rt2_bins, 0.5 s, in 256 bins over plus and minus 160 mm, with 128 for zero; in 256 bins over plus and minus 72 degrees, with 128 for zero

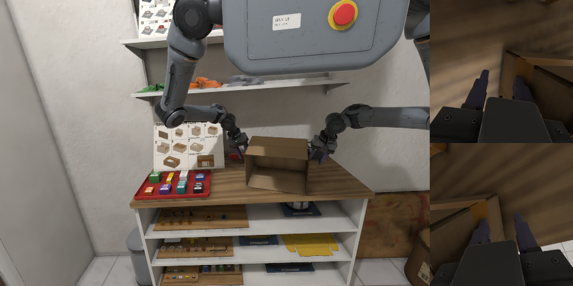R 402 -169 111, 28 23 -93, -9 -96 -26, 44. L 456 161 108, 18 -36 -92, -23 -92 32, 43. Base. Camera -547 89 545, 92 21 -34, 20 -98 -7

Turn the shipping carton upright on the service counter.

0 126 113 118 127 118 129 135 130 145 118 127 118 128 135 128 128 128
